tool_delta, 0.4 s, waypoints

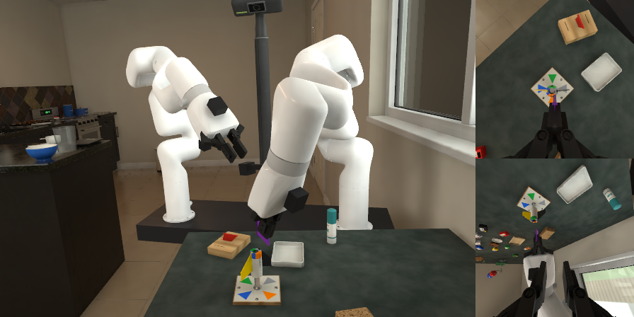R -19 156 796, 50 73 -46, 77 -13 63, 24. L 43 288 650, -24 92 32, 77 -2 64, 0. Camera 454, -1 22 98, 100 6 0

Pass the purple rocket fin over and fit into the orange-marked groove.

R500501500500500500500 L486495521502492501499
